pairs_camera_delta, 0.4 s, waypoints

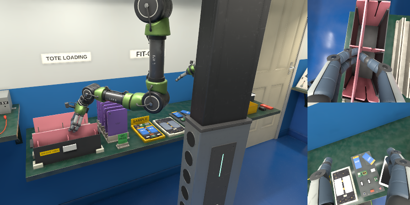R 238 -162 1571, -23 47 85, 96 -1 27, 126, tips 0 -75 146, 12 74 147, -12 74 147. L -429 139 1145, -38 93 0, -53 -21 82, 0, tips 0 7 144, 12 -6 146, -12 -6 146. Base. Camera 1542, 3 -93 -37

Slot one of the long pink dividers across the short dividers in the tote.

R: position x=-1 y=+0 z=+0 | L: position x=-2 y=+29 z=+12 rotation rx=-0.1 ry=+0.0 rz=-0.1 thumb thumb_x=+0 thumb_y=-26 thumb_z=-16 index index_x=+0 index_y=+24 index_z=-14 middle middle_x=+0 middle_y=+25 middle_z=-15 | base forward=+0 left=+0 turn_left=+0.0
